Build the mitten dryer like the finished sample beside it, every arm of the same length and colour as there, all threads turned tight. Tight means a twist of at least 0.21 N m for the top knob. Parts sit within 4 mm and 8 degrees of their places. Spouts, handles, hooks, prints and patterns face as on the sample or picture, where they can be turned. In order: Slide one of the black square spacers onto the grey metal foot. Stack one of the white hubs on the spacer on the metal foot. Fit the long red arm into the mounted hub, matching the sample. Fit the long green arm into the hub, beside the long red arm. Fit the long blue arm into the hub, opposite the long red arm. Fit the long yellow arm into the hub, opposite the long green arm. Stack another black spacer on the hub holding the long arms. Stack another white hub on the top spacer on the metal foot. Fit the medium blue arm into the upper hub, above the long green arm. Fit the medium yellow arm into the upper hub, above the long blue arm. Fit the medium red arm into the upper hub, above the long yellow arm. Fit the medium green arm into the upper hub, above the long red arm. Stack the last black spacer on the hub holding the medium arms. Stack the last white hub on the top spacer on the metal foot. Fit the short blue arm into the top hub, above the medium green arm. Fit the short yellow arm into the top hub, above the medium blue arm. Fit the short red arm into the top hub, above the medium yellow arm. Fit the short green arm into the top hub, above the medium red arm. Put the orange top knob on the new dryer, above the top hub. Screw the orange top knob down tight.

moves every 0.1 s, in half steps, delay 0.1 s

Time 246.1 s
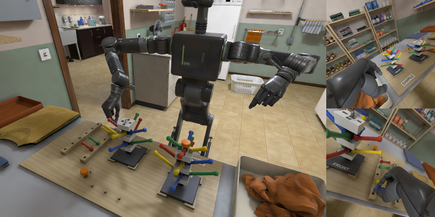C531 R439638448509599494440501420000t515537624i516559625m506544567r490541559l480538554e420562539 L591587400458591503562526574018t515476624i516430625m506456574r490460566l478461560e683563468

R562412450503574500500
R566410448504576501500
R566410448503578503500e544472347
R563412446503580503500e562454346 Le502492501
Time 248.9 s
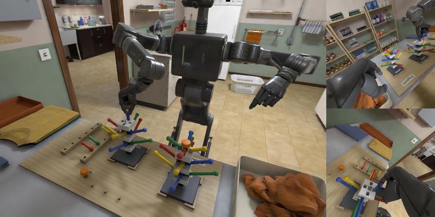C531 R465603412494600493411498546000t515537624i516559625m506544567r490541559l480538554e457536471 L591587400458591503562526574018t515476624i516430625m506456574r490460566l478461560e682564468

R499506504
R497508503499500502500
R497510503
R499510502
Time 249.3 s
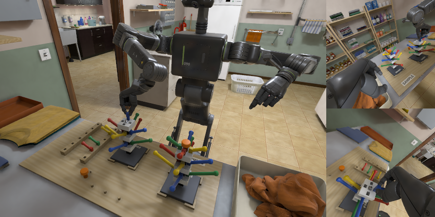C531 R464605412491599492411496545000t515537624i516559625m506544567r490541559l480538554e457536471 L591587400458591503562526574018t515476624i516430625m506456574r490460566l478461560e682564468

R499512502
R499514502
R499516502
R499516502501500498500
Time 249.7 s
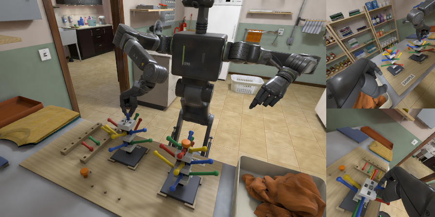C531 R465606412491599492411495545000t515537623i516559625m506544567r490541559l480538554e457537471 L591587400458591503562526574018t515476624i516430625m506456574r490460566l478461560e682564468

R496518502
R497518500
R499520502
R499518502
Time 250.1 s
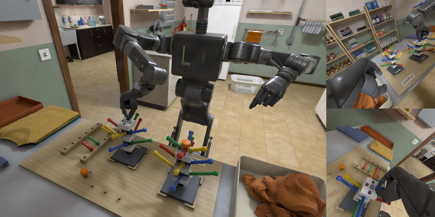C531 R465608412491599492411496545000t515537623i516559625m506544567r490541559l480538554e457538470 L591587400458591503562526574018t515476624i516430625m506456574r490460566l478461560e682564468

R499520502
R497520500
R497500500500500500500
R496498499501500498500
